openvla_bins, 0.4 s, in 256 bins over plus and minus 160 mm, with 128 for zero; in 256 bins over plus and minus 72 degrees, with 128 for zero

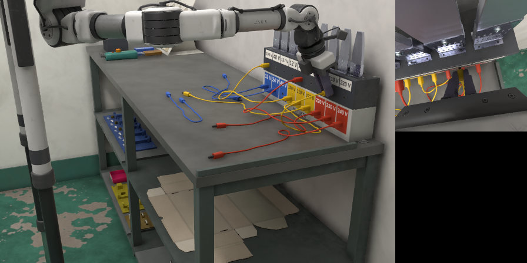R 355 -113 1292, 41 79 47, 35 33 -87, 13. Base. Camera 489, -1 -93 -36

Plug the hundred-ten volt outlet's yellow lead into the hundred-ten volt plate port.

134 127 130 128 128 128 0 128 128 128
